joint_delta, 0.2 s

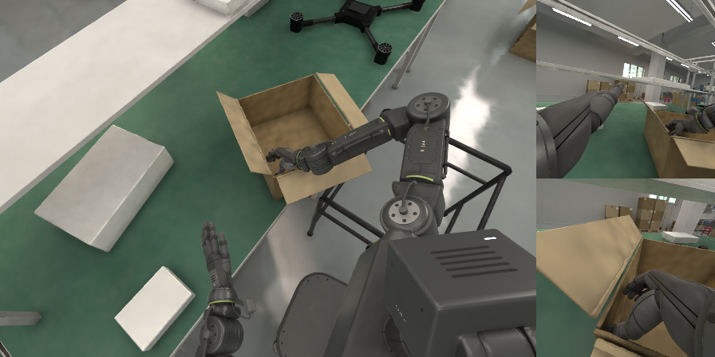R joints 58 90 -84 132 21 -49 127, 455 -333 162, 38 41 -83, 73 -69 0, 54, tips 14 6 104, 17 72 105, 3 73 105, -10 73 102, -23 75 91. L joints 57 51 -76 136 8 -27 111, 402 -37 290, -2 -88 -48, -88 24 -41, 25, tips 47 -87 62, 22 -120 82, 3 -129 85, -15 -122 82, -33 -104 71. Torso joints 679. Camera 229 63 979, 24 -39 -89, -89 -46 -4

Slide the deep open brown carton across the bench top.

R499471502514490460515502t502497500i500500499m500500500r500500500l501500500 L473497487498446522500500i501499499m500500500r500500500l500499498 T501
